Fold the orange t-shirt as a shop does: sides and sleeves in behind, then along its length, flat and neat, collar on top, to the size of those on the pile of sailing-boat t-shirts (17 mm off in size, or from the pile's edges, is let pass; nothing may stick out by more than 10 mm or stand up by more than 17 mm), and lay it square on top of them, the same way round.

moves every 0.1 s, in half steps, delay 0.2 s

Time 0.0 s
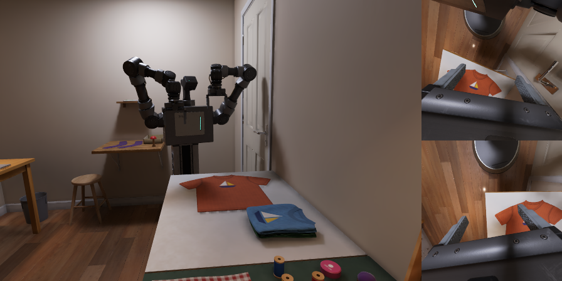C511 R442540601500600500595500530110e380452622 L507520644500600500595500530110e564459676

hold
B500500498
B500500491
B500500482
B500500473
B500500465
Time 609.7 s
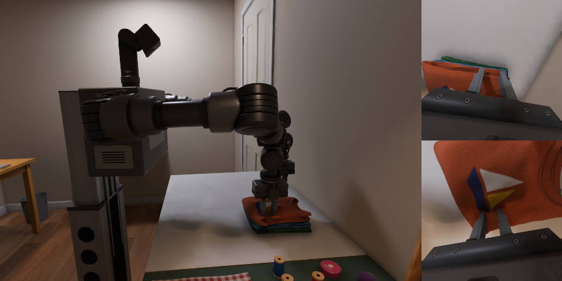C511 R546604439499599512600500508024e523509381 L566601479500600501600500508030e528510520

L502522500502500500500
L502516498
hold
hold
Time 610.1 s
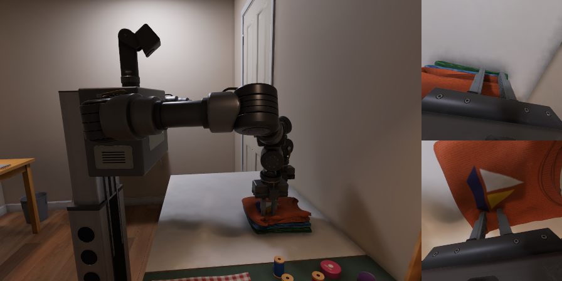C511 R546604439499599512600500508024e523509381 L566606480499600503600500508030e528513518

hold
hold
L502502500
L502504498502500498500
hold
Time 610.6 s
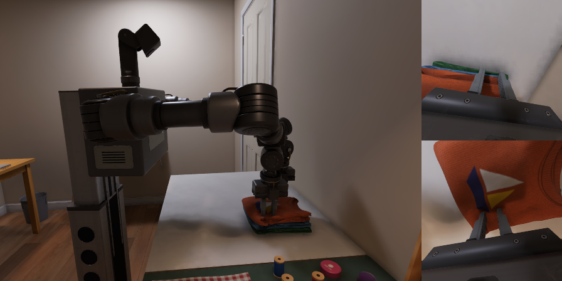C511 R546604439499599512600500508024e523509381 L567607480500600503600500508030e527513518

L501500496
L501500496
L501502494
hold
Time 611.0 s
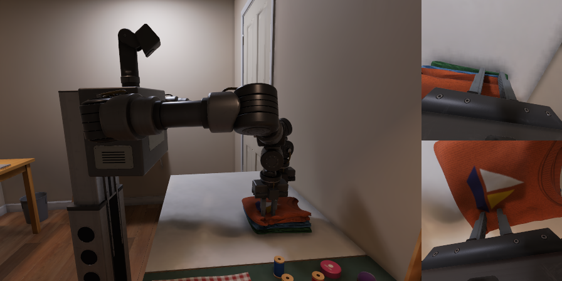C511 R546604439499599512600500508024e523509381 L567607479500600504600499508030e527513517

L499500494
hold
L501502496
hold
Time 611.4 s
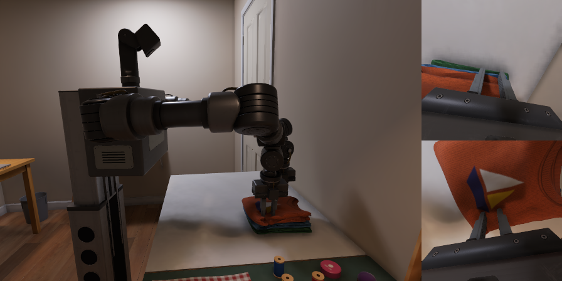C511 R546604439499599512600500508024e523509381 L567607478500600504600499508030e527514516

hold
L502500498
L502500496498498502500
L501500496
L501502496
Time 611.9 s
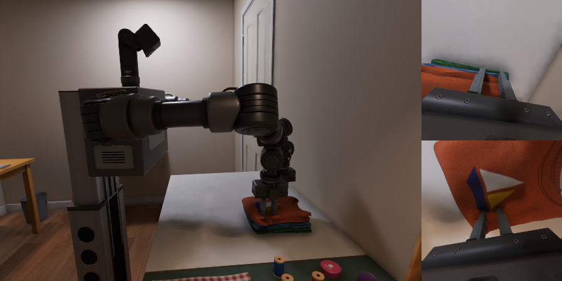C511 R546604439499599512600500508024e523509381 L567607478500600503600500508030e527514515

hold
L500500500
L500496502
L499490504
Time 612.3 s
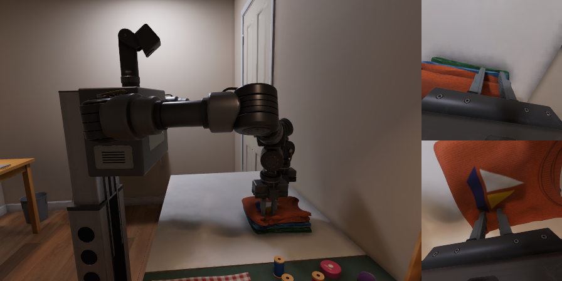C511 R545604439499599512600500508024e523509381 L567607477500600503600500508030e527514515

L499480506498500500500
L495472507496500499500
L489464507492500499500
L482460502490500499500
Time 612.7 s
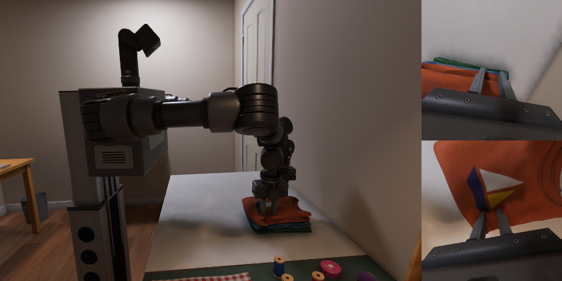C511 R546604439499599512600500508024e523509381 L567604478500600502600500508030e528511519

L467464490486500500500
L454470478484500500500e499480556
L445480469484500500500
L440490464486500498500
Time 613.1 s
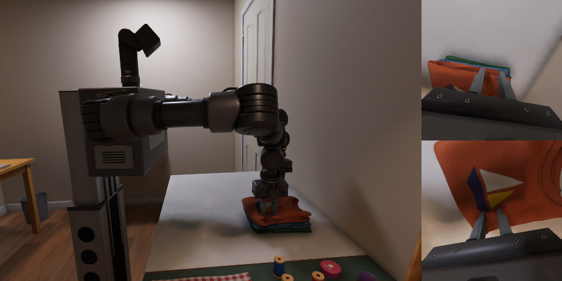C511 R546604439499599512600500508024e523509381 L561597477500600494600500509030e528507530

L438500462488500500500
L442506464490500501500
L455510474
L468510482496500499500
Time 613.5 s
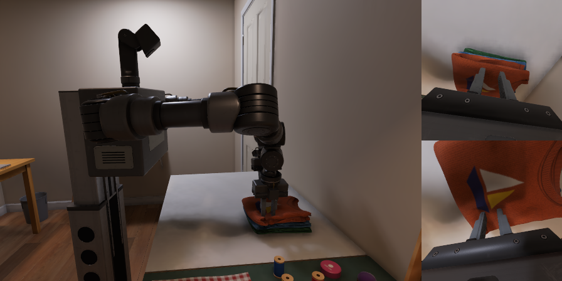C511 R546604439499599512600500508024e523509381 L549595470501599484600500508030e528508535

L483506490
hold
L500500500
hold
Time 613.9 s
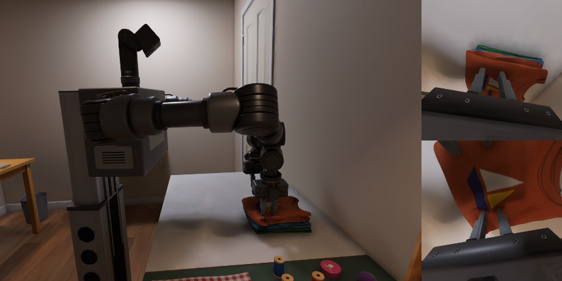C511 R546604439499599512600500508024e523509381 L543596467502598482600500509030e528510536

hold
R500496500 L500502500
R500488500 L500504498
R502476498502500498500 L501506496502502500500
R504468497 L501506496
R509468491504500501500 L499508496504500501500
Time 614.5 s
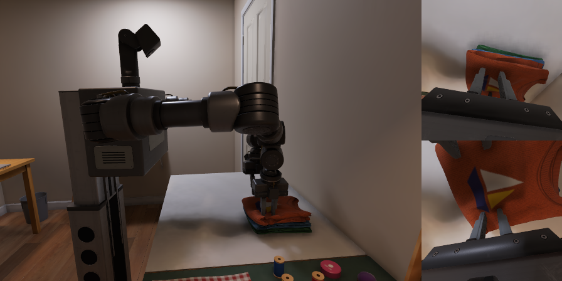C511 R546603439499599512600500508024e523507380 L543597467502598482600500508030e528510535

R518470488504500501503 L499510494504500501500
R530476484 L499512494
R539480479502500500504 L501512496502502500500
R543486477 L500510498504500501500
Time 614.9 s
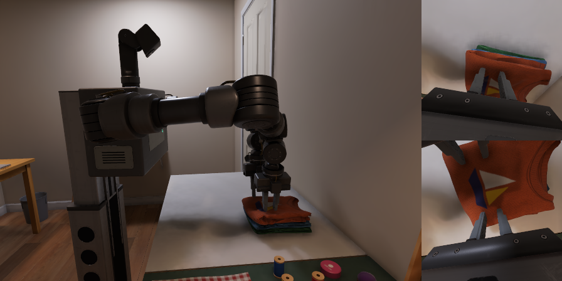C511 R548596437500599514600499508025e522503378 L543599465501599484600500508030e528511532

R543490479 L498510498504500501500
R541496479 L497512496
R541500481498500500500 L498512498502500500500
R543502481 L500512500504500501500
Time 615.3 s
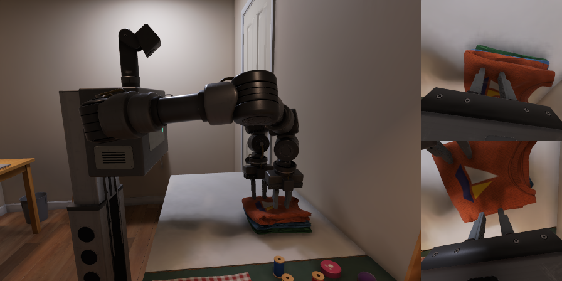C511 R557594433499599515600499508028e522502378 L543601465501599487600500507030e528512530

R542504483496500499500 L500512500
R538506483 L500512500502500500500
R534508484 L500510500502500500500
R528506489498500500500 L500508500
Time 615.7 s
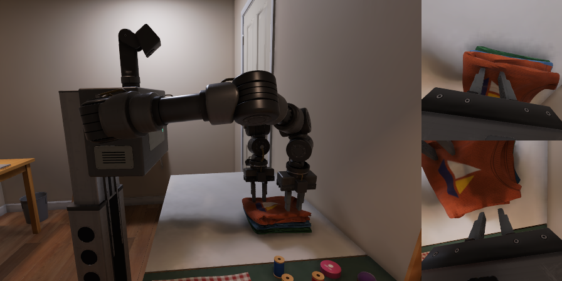C511 R566594429499599513600500508028e523503382 L543603465500599488600501507030e528514528

R519506492 L498506500502500500500
R510502497
hold
R500500500
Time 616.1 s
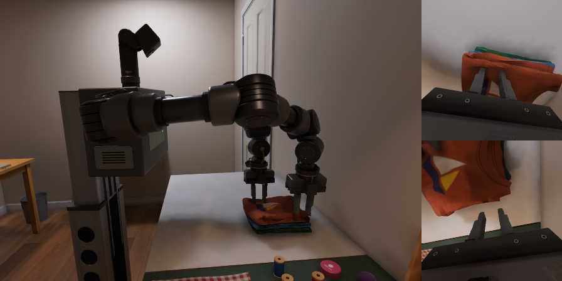C511 R571595427499599512600500508028e523504386 L543605465500599490600501507030e528514527

hold
hold
hold
L500504500
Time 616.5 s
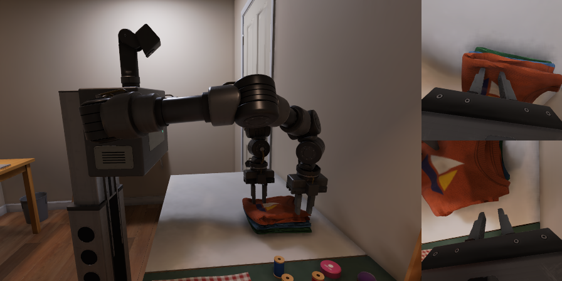C511 R571595427499599512600500508028e523504386 L543605464500599490600500507030e528514527

hold
hold
L498504500
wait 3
L500506500
hold
L498504500
hold
hold
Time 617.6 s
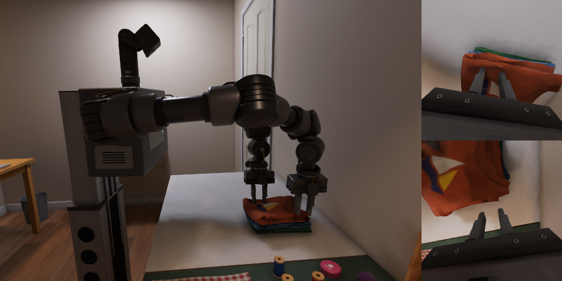C511 R571595427499599512600500508028e523504386 L543605464501599490600500507030e528514526

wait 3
L498506500
hold
L498504500
hold
R500504500
R500510498
R498518498
R496524498498500500500
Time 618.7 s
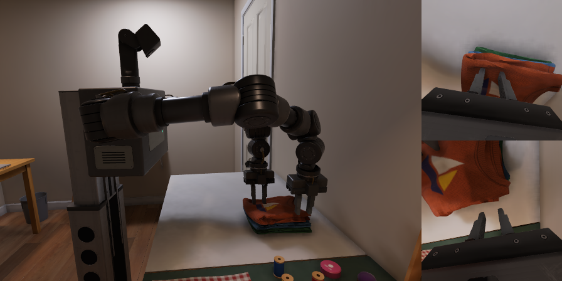C511 R571596427499599512600500508028e523505386 L543605464501599490600500507030e528514526

R496528499
R498530500
R500528500
R498528502498500500500
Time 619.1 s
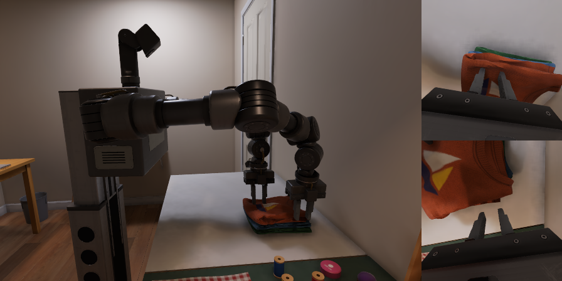C511 R570602427499599511600500508028e524508386 L543605464501599490600500507030e528514526

R498524504
R499520506
R499512504
R500506502
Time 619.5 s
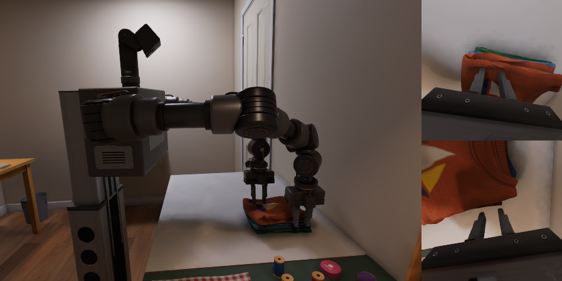C511 R570607427499599510600500508028e524512388 L543605464501599490600500507030e528514526

hold
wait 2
R500500502498500500500
R501498506
R501498508
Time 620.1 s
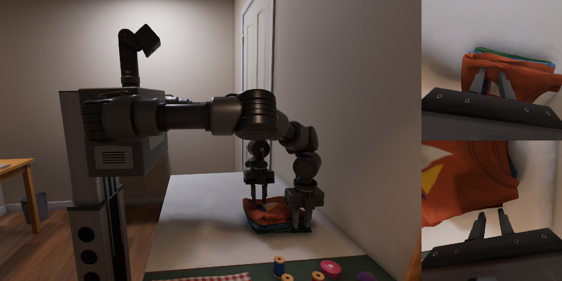C511 R570608427499599510600500508028e524512388 L543605464501599490600500507030e528514526

R499500508
R499500506
R499500506
R499498506
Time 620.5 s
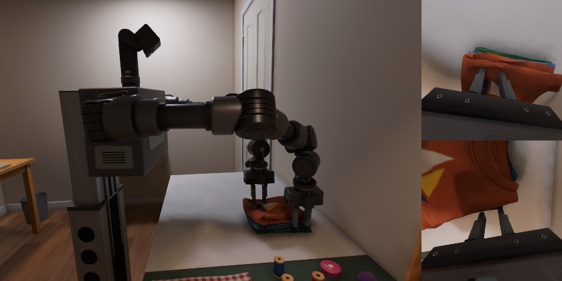C511 R570607429500600510600500508028e524512390 L543605464501599490600500507030e528514526

R499498508
R499498508
R499500506
R499500504
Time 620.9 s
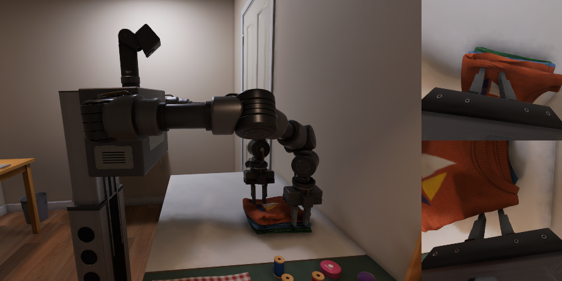C511 R570607430500600510600500508028e524512391 L543605464501599490600500507030e528514526

R501500504
hold
hold
hold
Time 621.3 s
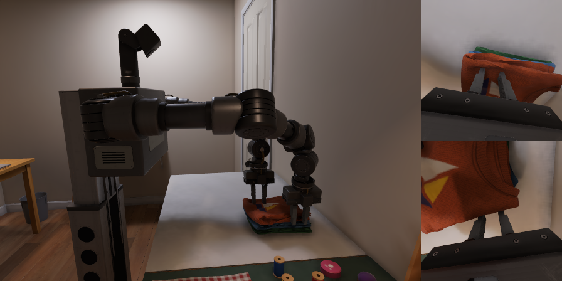C511 R570607431500600510600500508028e524512391 L543605464501599490600500507030e528514526

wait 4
R499500492
R498500482
R497498473
R494498471500502502497
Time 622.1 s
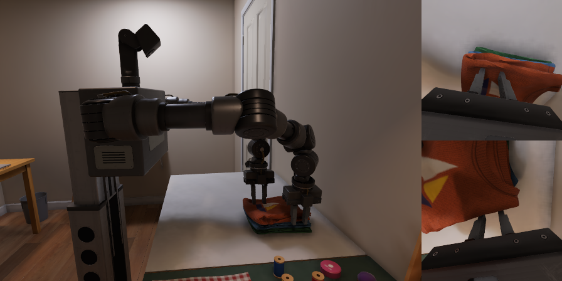C511 R570607430500600510600500508028e524512390 L543605464501599490600500507030e528514526

R481496471
R467496474500500500496
R455494476498500500500
R448496481498500500497
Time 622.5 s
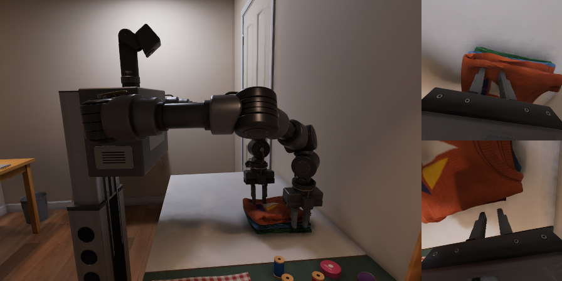C511 R566606424499600509600500507024e523510382 L543605464501599490600500507030e528514526

R447496487
R449498492498500500500
R448500493 L500506500
R450502496498500502497
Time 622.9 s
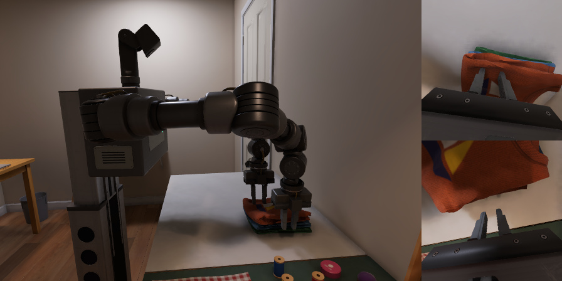C511 R555605421500600508600500507021e521508373 L543605464501599490600500507030e528514526

R452504498
R452506500 L498504500
R454508500
R460508501
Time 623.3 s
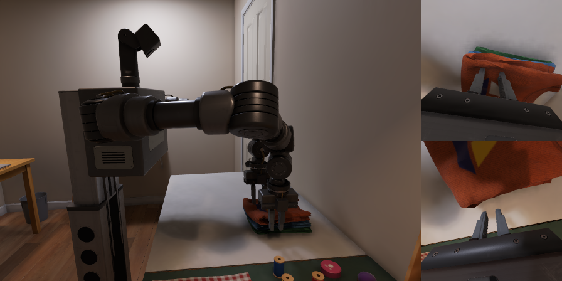C511 R545606421499600507600500507018e519508368 L543605464501599490600500507030e528514526

R468506502
R478504501500500500497
R488502500
hold
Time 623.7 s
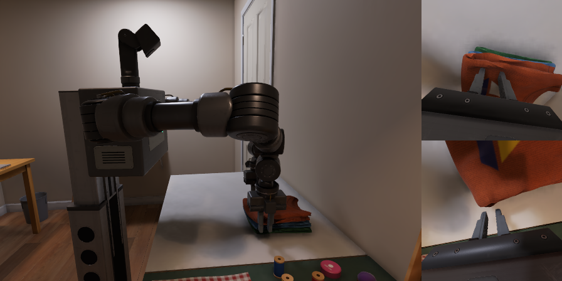C511 R538607421499600507600500507018e519510366 L543605464501599490600500507030e528514526

hold
hold
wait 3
R502500500500500500494
R503498504498498500500
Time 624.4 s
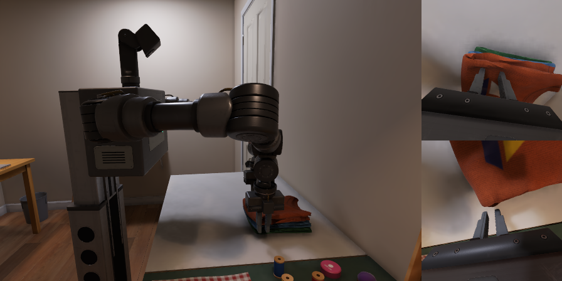C511 R537607421499600507600500507015e518510366 L543605464501599490600500507030e528514526

R503498508496498499500
R503498510
R500498512498500500500
R500498512
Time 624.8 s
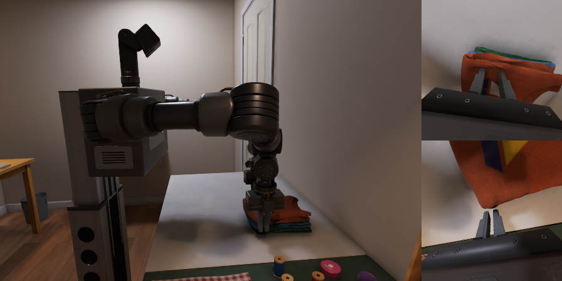C511 R538607422500600505600500508008e519509368 L543605464501599490600500507030e528514526

R498498512
R498500512
R499500510
R501500510
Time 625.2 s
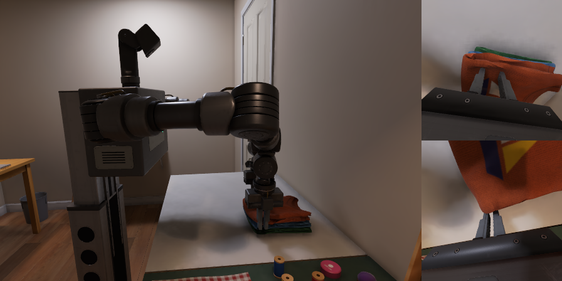C511 R537607425500600505600500508008e520509370 L543605464501599490600500507030e528514526

R501500510
R499500510
R499500508
hold
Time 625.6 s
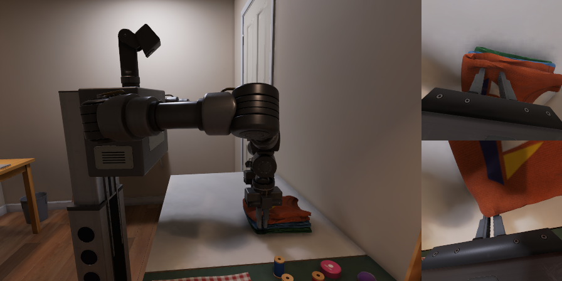C511 R537607427500600505600500508008e521509372 L543605464501599490600500507030e528514526

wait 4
R500498498
R501494496
R501488492e498482498
R501484492e497480492
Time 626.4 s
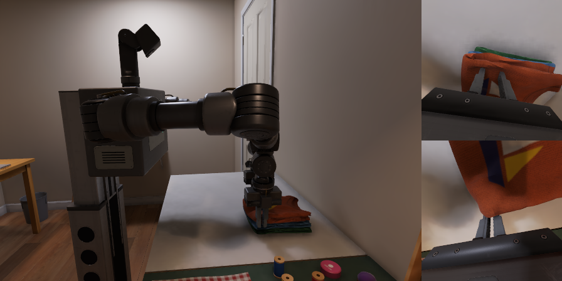C511 R537606427500600505600500508008e521509372 L543605464501599490600500507030e528514526

R501478494
R499476496500500502504 L498506500
R502468498
R502470500502500500500
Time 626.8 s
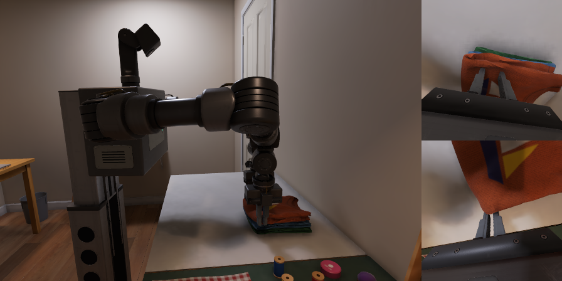C511 R537603426500600505600500508008e520505371 L543605464501599490600500507030e528514526

R502474502
R502480502502500500503
R500486512
R501490524502500500500
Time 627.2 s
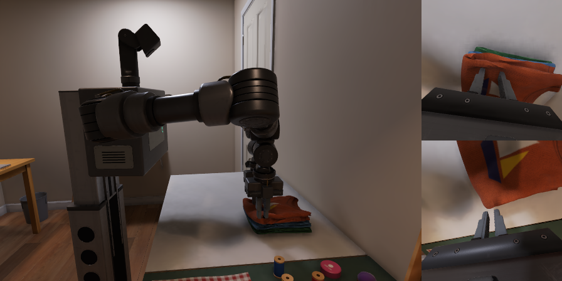C511 R538597426499600506600500508015e519501370 L543605464501599490600500507030e528514526

R500494528
R501500526502500500500
R501512520
R502524514
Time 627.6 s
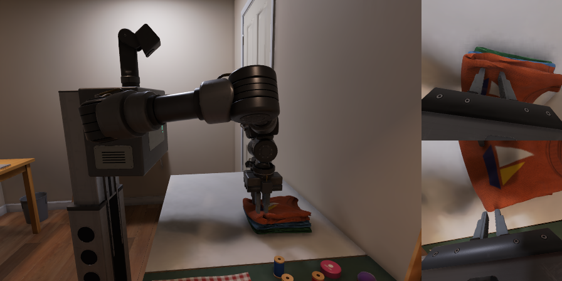C511 R538595430499600507600500508015e520501373 L543605464501599490600500507030e528514526

R501530510
R499528508
R499524504
R499520504
